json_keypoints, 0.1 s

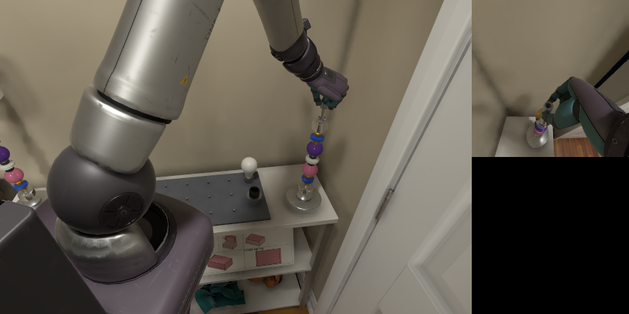R 598 -247 400, 43 4 -90, 9 -100 0, 7, tips 15 31 124, 15 62 126, 7 45 62, -10 43 55, -22 42 51. Base. Camera -117 -219 765, 74 23 -64, 30 -95 0
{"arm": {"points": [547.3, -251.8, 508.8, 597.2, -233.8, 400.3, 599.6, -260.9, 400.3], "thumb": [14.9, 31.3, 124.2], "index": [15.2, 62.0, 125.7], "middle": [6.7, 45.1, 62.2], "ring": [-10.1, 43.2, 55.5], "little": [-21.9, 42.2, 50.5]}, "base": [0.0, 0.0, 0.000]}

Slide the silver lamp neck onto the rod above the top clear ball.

{"arm": {"points": [547.1, -252.3, 484.2, 597.3, -237.9, 375.7, 599.0, -257.8, 375.7], "thumb": [16.6, 45.7, 120.1], "index": [17.3, 47.8, 121.3], "middle": [6.6, 45.1, 62.2], "ring": [-10.2, 43.5, 55.3], "little": [-21.5, 42.1, 50.5]}, "base": [-0.1, 0.0, 0.000]}
